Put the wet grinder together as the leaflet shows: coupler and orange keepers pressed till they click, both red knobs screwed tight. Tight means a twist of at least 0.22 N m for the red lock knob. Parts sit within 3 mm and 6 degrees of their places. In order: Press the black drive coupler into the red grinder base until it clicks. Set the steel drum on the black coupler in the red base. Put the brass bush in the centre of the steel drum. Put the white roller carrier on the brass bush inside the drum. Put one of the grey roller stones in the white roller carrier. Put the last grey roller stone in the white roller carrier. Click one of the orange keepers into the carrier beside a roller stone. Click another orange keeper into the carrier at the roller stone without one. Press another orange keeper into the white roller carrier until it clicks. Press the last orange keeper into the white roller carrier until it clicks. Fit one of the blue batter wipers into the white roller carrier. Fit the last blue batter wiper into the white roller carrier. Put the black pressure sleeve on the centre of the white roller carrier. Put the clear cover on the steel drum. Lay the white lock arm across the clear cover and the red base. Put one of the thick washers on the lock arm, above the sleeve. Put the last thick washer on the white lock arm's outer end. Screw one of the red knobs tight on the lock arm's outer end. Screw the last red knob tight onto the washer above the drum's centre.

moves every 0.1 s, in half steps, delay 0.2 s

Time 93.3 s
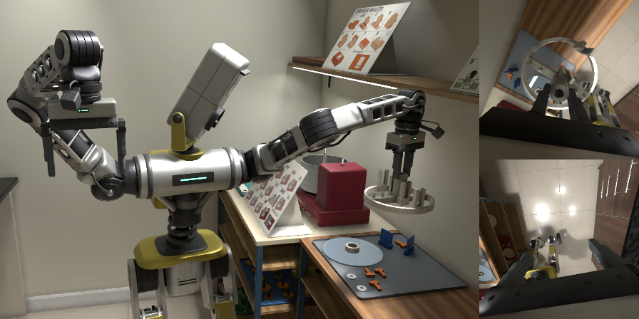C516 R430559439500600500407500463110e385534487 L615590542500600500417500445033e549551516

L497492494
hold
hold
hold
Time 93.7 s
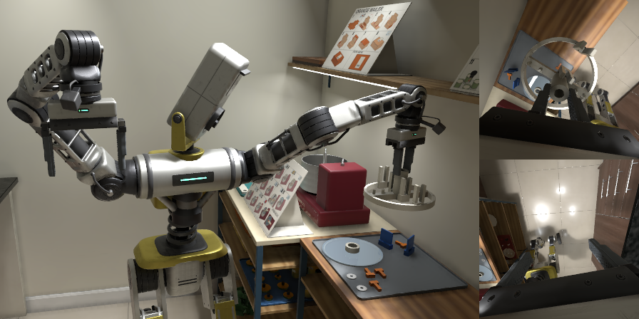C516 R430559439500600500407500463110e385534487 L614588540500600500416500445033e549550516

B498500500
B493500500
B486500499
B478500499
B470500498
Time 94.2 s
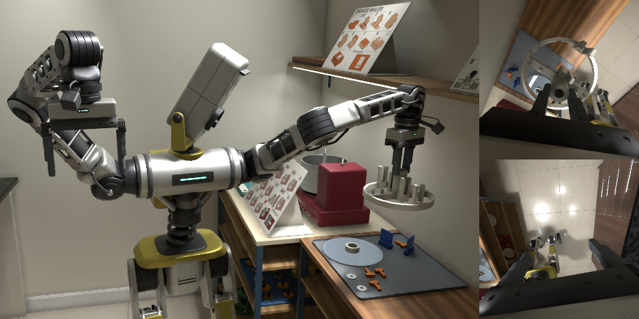C516 R429559441500600500407500463110e384534489 L613588542500600500416500445033e548550518

B463500498
B456500498
B450500498
B445500497
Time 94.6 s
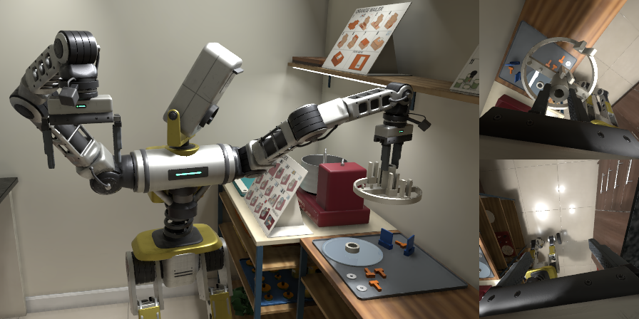C516 R423559455500600500407500464110e378534504 L608588556500600500416500446033e542550532

B440500497
B436500497
B433500497
B430501496
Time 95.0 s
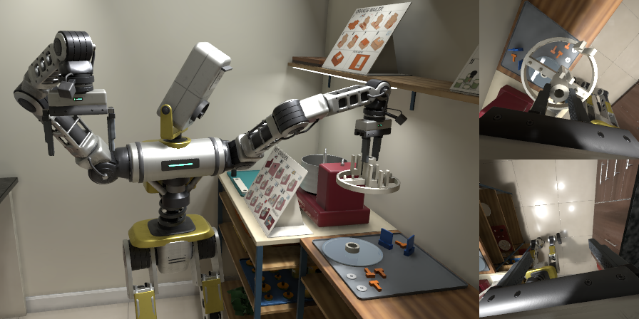C516 R413559479500600500407500464110e369534528 L598588578500600500416500446033e532550554

B428501496
B427500496
B427500497
B428500497
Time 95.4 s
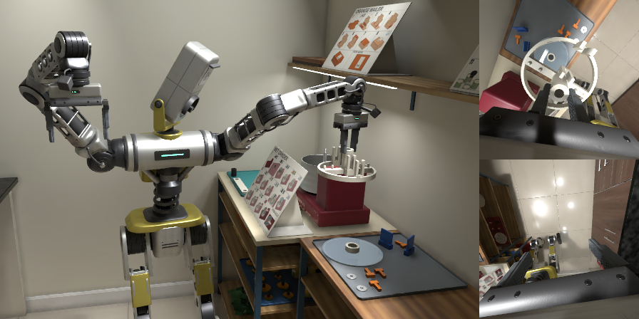C516 R401558508500600500406500465110e357534557 L588588605500600500415500447033e521550582

B429500497
B432500496
B435500496
B439500497
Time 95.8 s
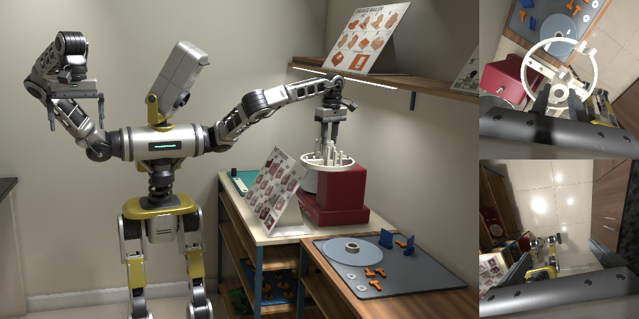C516 R389558537500600500406500466110e346534587 L577588632500600500415500448033e510550610

B443500498
B449501498
B455501497
B461500498
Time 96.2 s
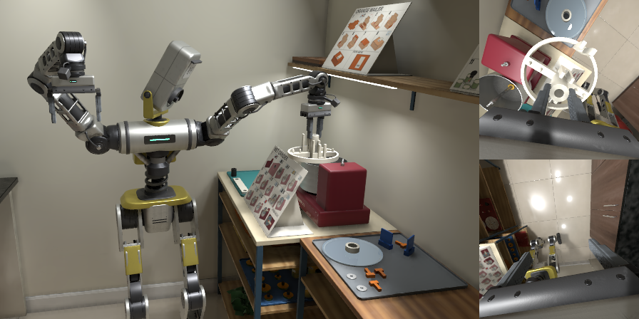C516 R380558561500600500406500467110e337534610 L568588654500600500414500449033e502550632

B467500498
B475500499
B483500499
B491500500
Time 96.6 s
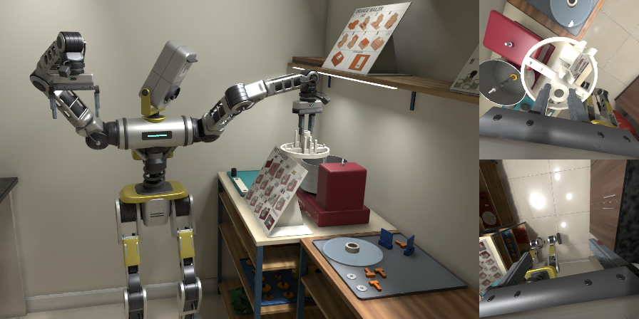C516 R374558575500600500405500468110e332534625 L563588667500600500414500449033e497550645

hold
hold
hold
hold
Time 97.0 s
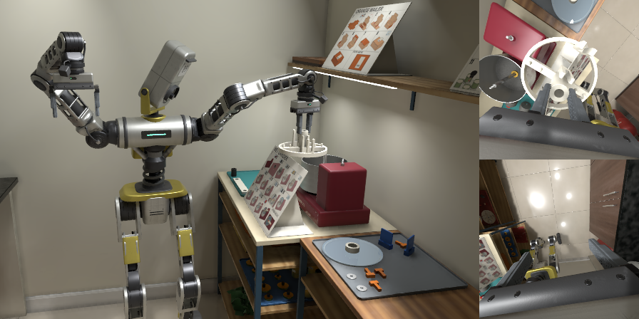C516 R374559576500600500405500468110e332534627 L563588669500600500414500449033e496550648

hold
L510498518501500498500
L525498537503500493500
L538500559502498491500
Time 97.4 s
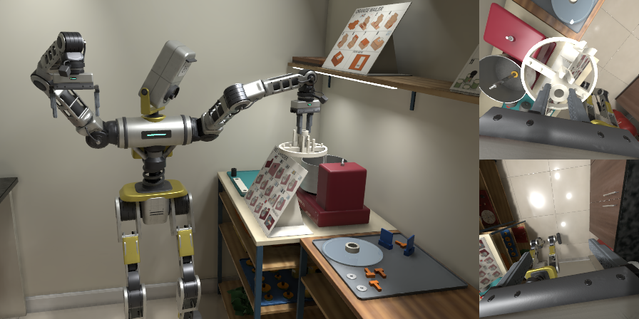C516 R374559576500600500405500468110e332534627 L564588670501600500414501449033e497550648

L548502575504498489500
L558506589505498486500
L561510595505498485500
L555514586505500485500
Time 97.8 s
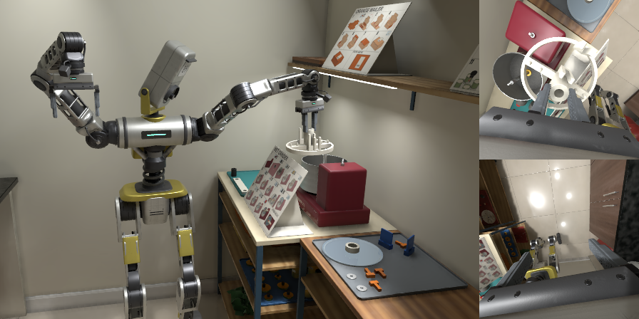C516 R374559576500600500405500468110e332534627 L574589685509600503415509448033e505550655

L545514572505500486500
L533510552504500491500
L523506536503498493500
L516504523
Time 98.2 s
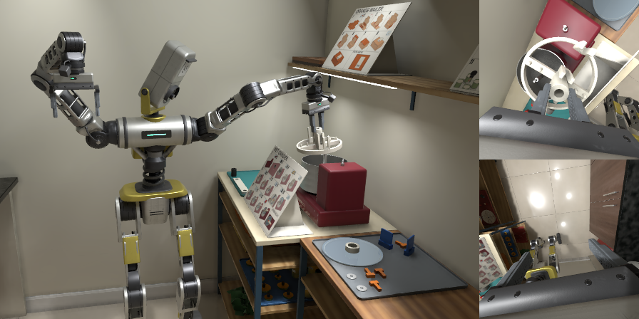C516 R374559576500600500405500468110e332534627 L584592701517598506416518449033e513550662

L509502514501500498500
L504500507
hold
hold
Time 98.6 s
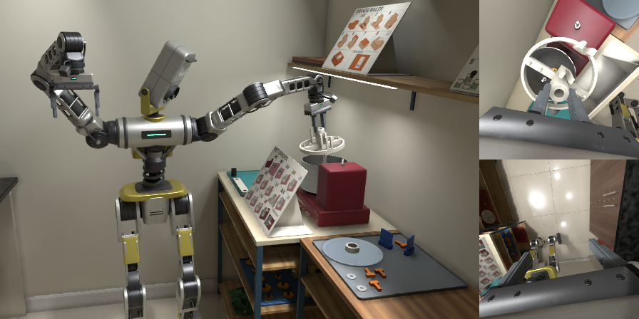C516 R374559576500600500405500468110e332534627 L586593705519598507417520448033e514551664

hold
hold
hold
hold
L500498498
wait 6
L508496515500500498500
L516496531
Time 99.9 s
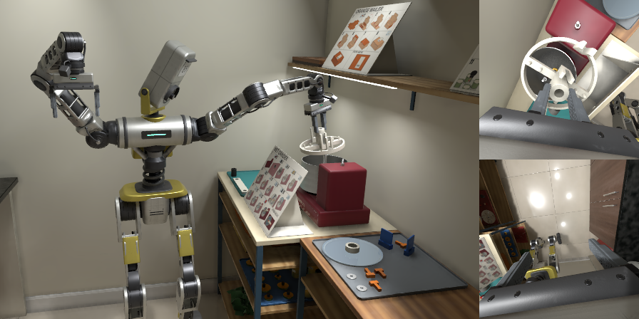C516 R374559576500600500405500468110e332534627 L586593704519598507417520448033e514551664

L523496544
L524498548
L520500541
L513502530500500498500
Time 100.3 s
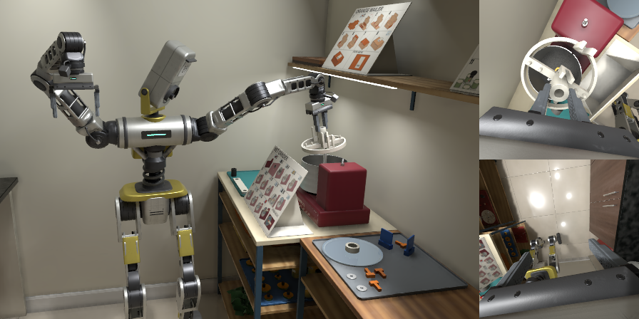C516 R374558576500600500405500468110e332534627 L590592711520598507417520448033e519551671

L508504519
L505506511
L503512503
L500516500
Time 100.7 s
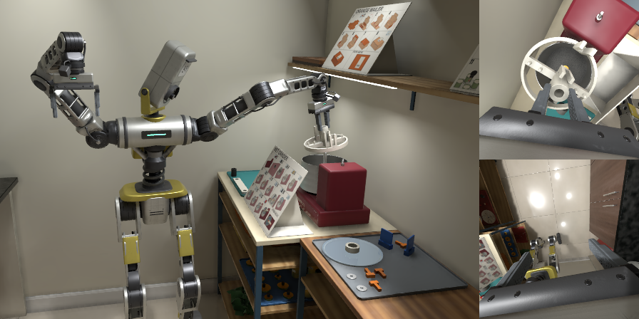C516 R374559576500600500405500468110e332534627 L593594717520598506417521448033e521551675

L498520500
L500518500
L502518500499500504500
L504518501496498509500
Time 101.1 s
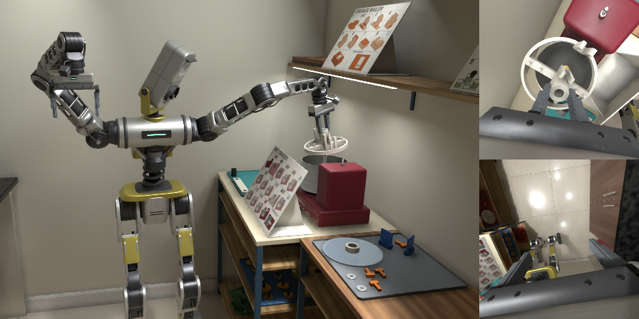C516 R374559576500600500405500468110e332534627 L593598717520598506417521448033e522552674

L509520504495500514500
L514520505494500518500
L514520505492500520500
L514524505492500518500
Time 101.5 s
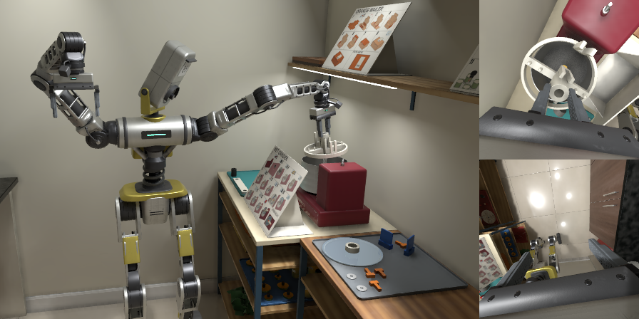C516 R374559576500600500405500468110e332534627 L594602718512599504416513448033e526556681

L509536502494500512500
L502550501
L500558500
L500558498
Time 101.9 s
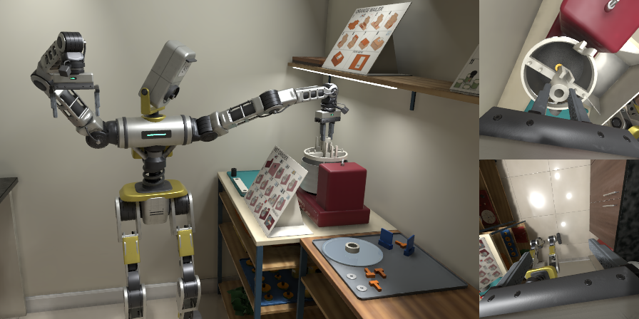C516 R374558577500600500405500468110e332534627 L596609719501600499415500447033e531562688

L502560500
L502560500
L502560500
L500558500
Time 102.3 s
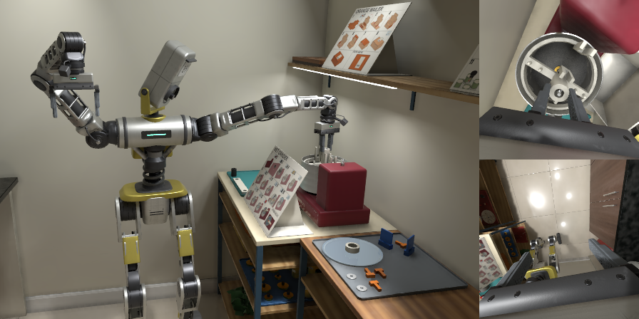C516 R374559576500600500405500468110e332534627 L596622719501600499415500447033e532566685

L500548500
L502538500
L502526500
L502516500
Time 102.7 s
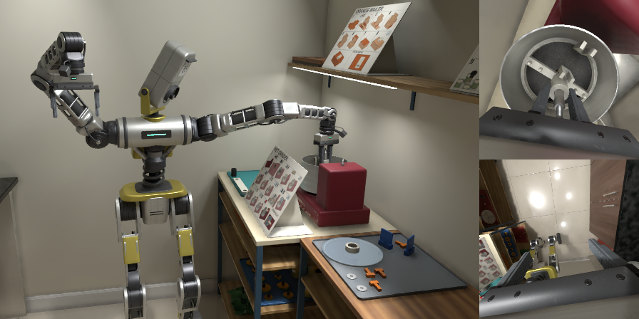C516 R374559576500600500405500468110e332534627 L596634719501600499415500447033e534570684

hold
L502504500
hold
hold
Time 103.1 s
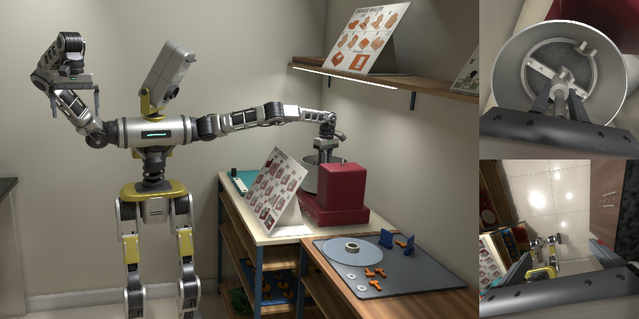C516 R374559576500600500405500468110e332534627 L596636719501600499415500447033e534571684

L502500500
hold
hold
hold
L500500500
hold
hold
hold
L500498500
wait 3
L500500500500500500515
L500502500
L501504498
hold
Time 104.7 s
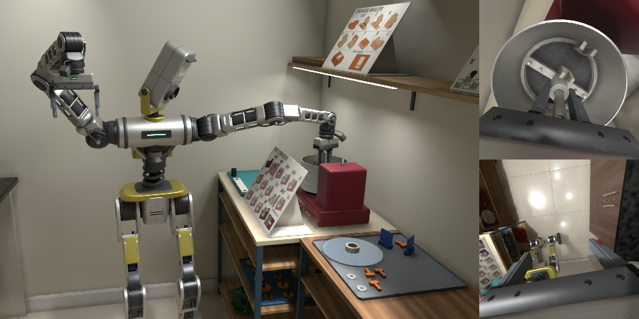C516 R374559576500600500405500468110e332534627 L596636719501600499415500447048e534571684

hold
hold
L500484500
L500458500
L500428500
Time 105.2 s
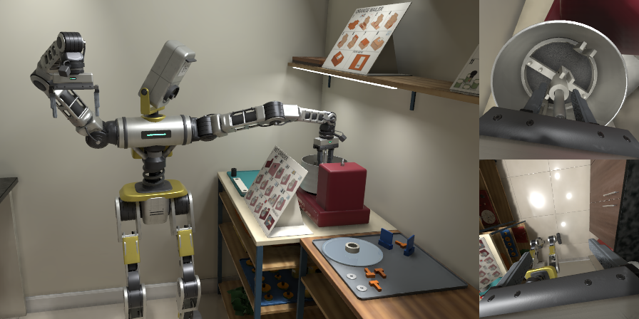C516 R374559576500600500405500468110e332534627 L597636718501600499415500447048e534570684

L500408500
L496394499500504500500
L487396499500508502500
L462440495500514502500
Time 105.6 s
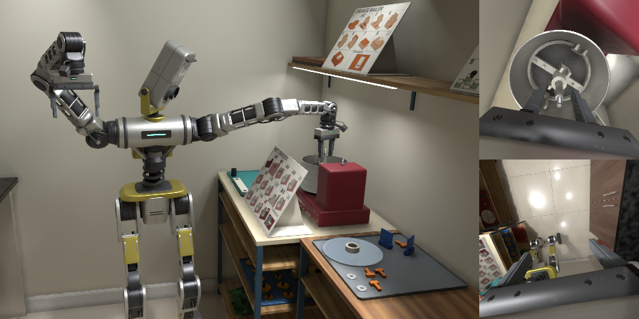C516 R374559576500600500405500468110e332534627 L597620718501600499415501447048e531563686

L439492492500520502500
L438520490502518501500
L453520492502512501500
L470516497500506502500
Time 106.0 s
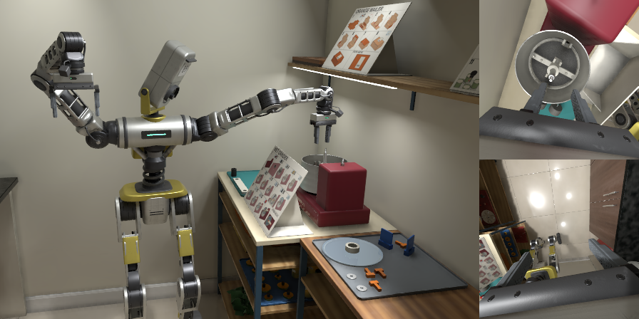C516 R374559576500600500405500468110e332534627 L587610717500600499410500457048e526556678

L484510500500504500500
L492506500500502500500
hold
hold
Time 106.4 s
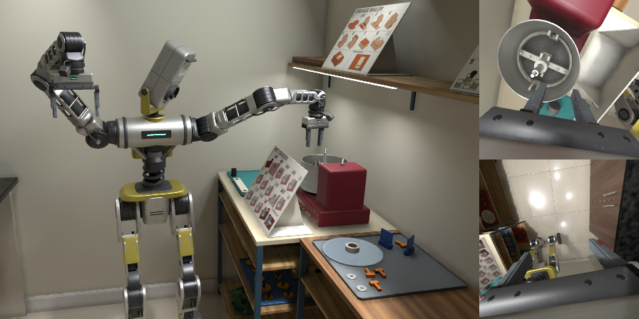C516 R374558576500600500405500468110e332534627 L582613717500600500408500462048e523555674

hold
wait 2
L502500501
hold
hold
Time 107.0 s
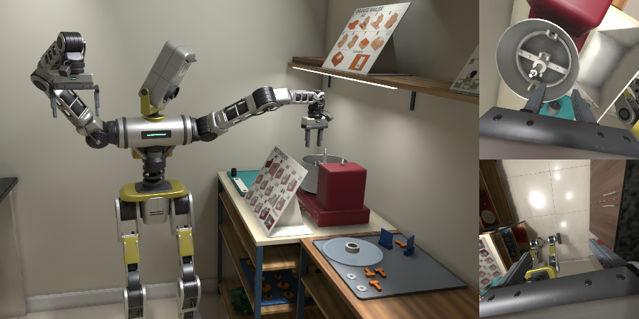C516 R374559576500600500405500468110e332534627 L582613717500600500408500462048e523555674

hold
B496500505
B485500518
L499500504 B469499536
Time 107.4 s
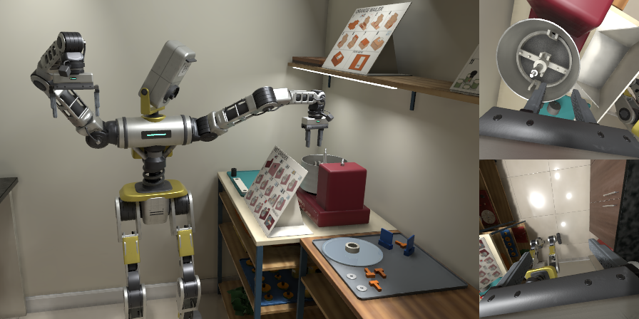C516 R374559576500600500406500467110e332534627 L582613718500600500408500461048e523555675

R502496508 B455498551
L498500511 B448497560
B448497560
B455498553
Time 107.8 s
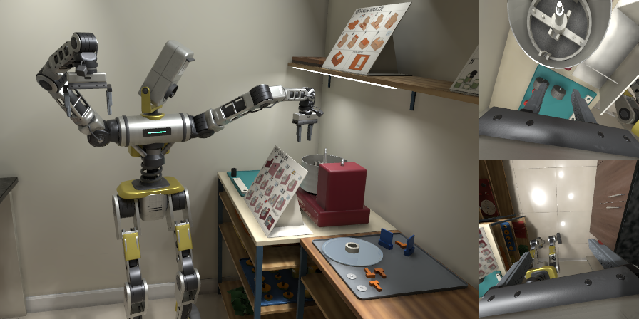C516 R384558589500600500411500455110e336534633 L570613757500600500414500449048e519555707

B468499539
L502500494 B484499520
R500504492
L502498490
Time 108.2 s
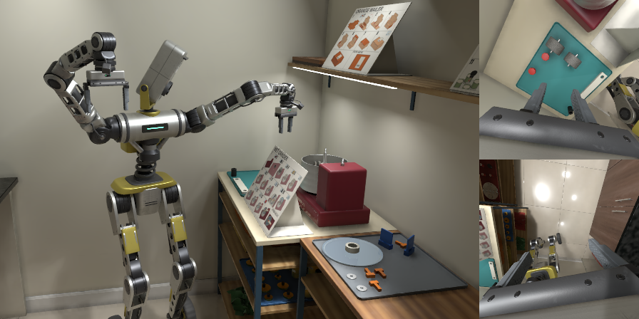C516 R391558601500600500417500444110e338534638 L556613791500600499421500439048e511555734

hold
R500498504
hold
hold
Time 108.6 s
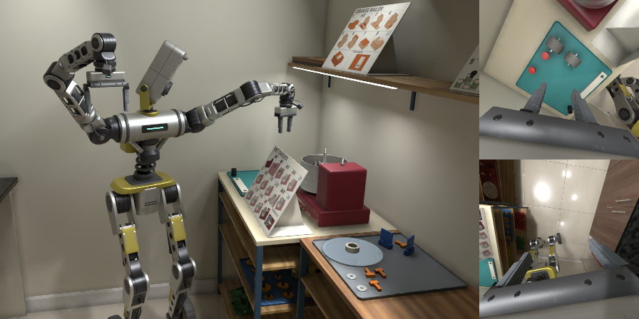C516 R391559600500600500417500445110e338534638 L556613788500600500421500439048e511555732

hold
hold
L498520492500506500540
L495542482500512500500
L493568472500520500500
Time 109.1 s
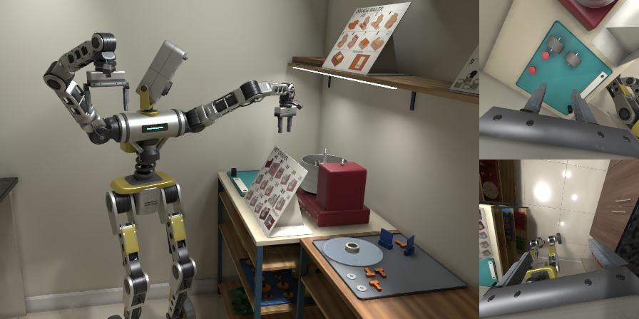C516 R391558600500600500417500445110e338534638 L556615788500600500420500440050e511556732

L489586466500526500500
L487602460500532500500
L487608456500534500500
L489600460500530500500
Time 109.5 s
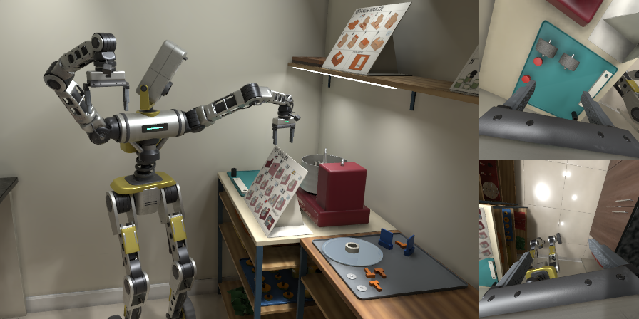C516 R391559600500600500417500445110e338534638 L554632781500600500410500456088e511559726

L491584468500524500500
L493562476500518500500
L495544482500514500500
L496528488500508500500
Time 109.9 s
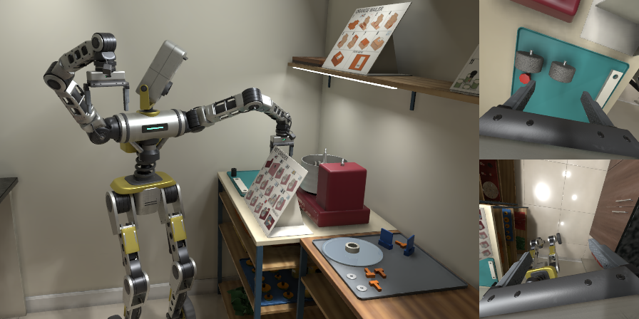C516 R391559600500600500417500445110e338534638 L552651774500600500403500474088e513563723

L498518494500504500500
L500510498
hold
hold
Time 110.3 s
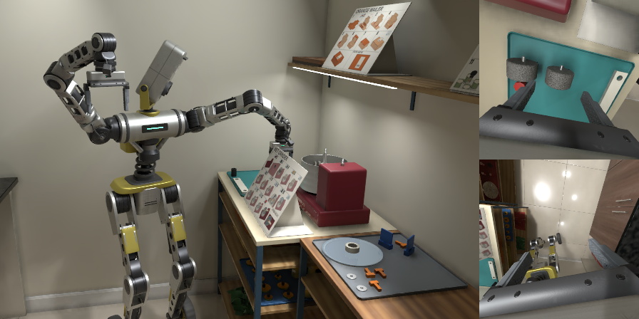C516 R391559600500600500417500445110e338534638 L552655772500600500402500478088e513565722

L500498500
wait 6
L500520498
L500540498498502500500
L500550500
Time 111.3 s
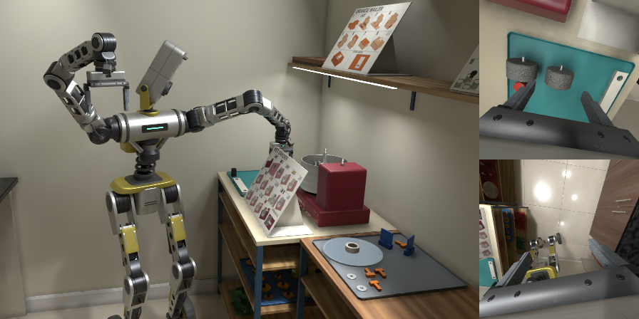C516 R391559600500600500417500445110e338534638 L552655772500600500402500478088e513565723

L500552502500500500500
L500550500
L500548500
L500542498
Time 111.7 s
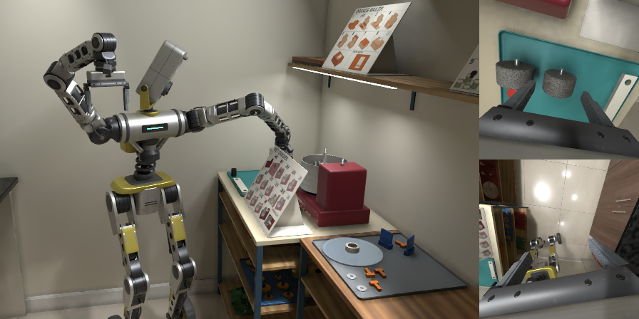C516 R391559600500600500417500445110e338534638 L552666772500600500402500479088e516571725

L498538500
L500528500
L500518500
hold
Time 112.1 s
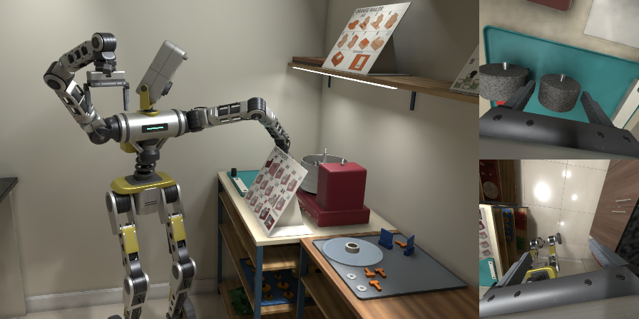C516 R391559600500600500417500445110e337534638 L551675772500600500402500479088e518575727

L500502500
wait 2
L500500500500500500460
L500500500500500500460
L500500500500500500460
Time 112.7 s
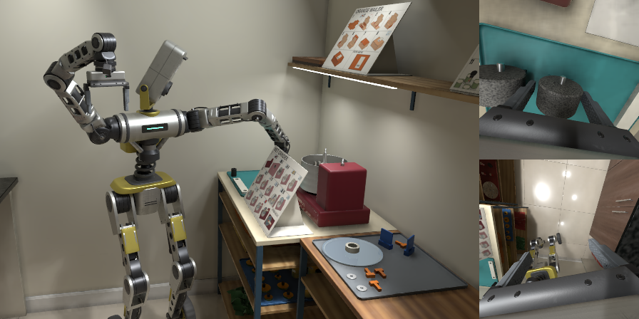C516 R391559600500600500417500445110e338534638 L552676772500600500402500478088e518576728

L500500500500500500490
L500500500500500500490
L500500500500500500490
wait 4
L502478498
L502456492500502500500
L509430478500510498500
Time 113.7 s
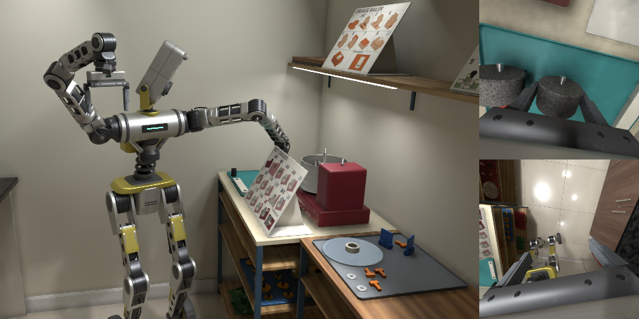C516 R391559600500600500417500445110e338534638 L552676772500600499402500478075e518575727

L513412462500518500500
L519398449500526500500e467454449
L522392441502528500500e463456449
L524390437502530500500
